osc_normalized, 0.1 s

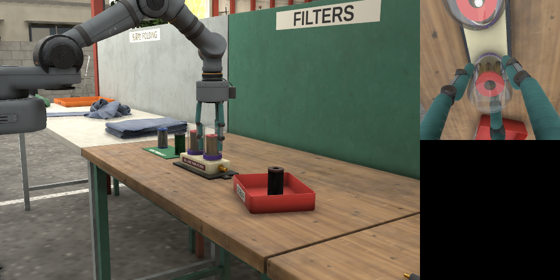R 640 -98 92, 0 0 -100, 82 58 0, 58. Camera -85 -1258 357, 52 84 -18, 85 -53 0

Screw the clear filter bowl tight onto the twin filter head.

[0.001, -0.001, -0.003, 0.004, -0.001, -0.328, 0.28]
